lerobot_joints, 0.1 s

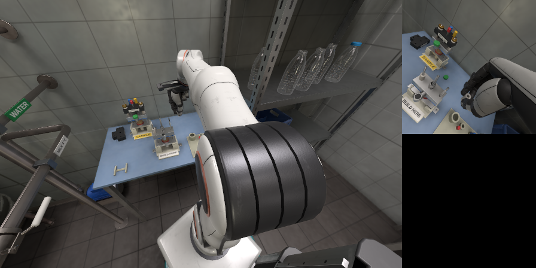R joints 29 -12 111 0 55 -41, 524 -184 1056, 0 -1 -100, 99 -17 0, 5, tips 21 53 176, 33 78 178, 9 80 177, -14 61 80, -31 60 72. Torso joints 391. Base. Camera 3 103 1461, 54 -46 -70, -65 -76 0
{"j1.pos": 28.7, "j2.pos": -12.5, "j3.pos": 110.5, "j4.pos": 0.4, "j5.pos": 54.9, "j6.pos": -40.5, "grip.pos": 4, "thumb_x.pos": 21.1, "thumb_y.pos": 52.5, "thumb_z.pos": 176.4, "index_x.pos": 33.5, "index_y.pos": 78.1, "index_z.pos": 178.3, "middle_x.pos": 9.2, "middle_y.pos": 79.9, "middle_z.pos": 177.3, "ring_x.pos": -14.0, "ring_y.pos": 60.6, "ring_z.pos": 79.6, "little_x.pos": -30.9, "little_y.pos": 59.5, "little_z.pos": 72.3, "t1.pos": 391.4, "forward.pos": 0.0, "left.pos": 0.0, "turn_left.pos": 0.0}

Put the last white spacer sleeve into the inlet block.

{"j1.pos": 23.2, "j2.pos": -13.7, "j3.pos": 109.1, "j4.pos": -4.9, "j5.pos": 56.8, "j6.pos": -32.1, "grip.pos": 0, "thumb_x.pos": 23.1, "thumb_y.pos": 64.3, "thumb_z.pos": 172.6, "index_x.pos": 32.0, "index_y.pos": 71.0, "index_z.pos": 176.0, "middle_x.pos": 8.9, "middle_y.pos": 75.1, "middle_z.pos": 175.3, "ring_x.pos": -14.2, "ring_y.pos": 60.6, "ring_z.pos": 79.6, "little_x.pos": -30.4, "little_y.pos": 59.5, "little_z.pos": 72.3, "t1.pos": 391.3, "forward.pos": 0.0, "left.pos": 0.1, "turn_left.pos": 0.0}
